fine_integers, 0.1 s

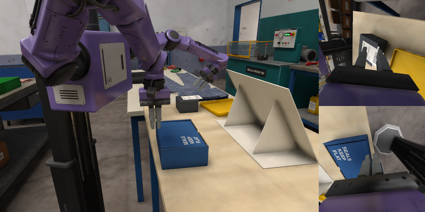R 302 -94 145, -1 0 -100, -94 -35 0, 9. L 404 545 127, -65 -26 -72, 66 27 -70, 30. Base. Camera 465 -696 413, -23 92 -31, 97 23 -4
30179,-9371,14498,25825,-17845,-72,865,40442,54467,12741,-14362,-21357,8641,3030,0,0,0

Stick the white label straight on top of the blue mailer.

29764,-9312,14631,25862,-17839,3,932,40028,54558,12863,-14388,-21383,8631,3030,1469,-25,-408
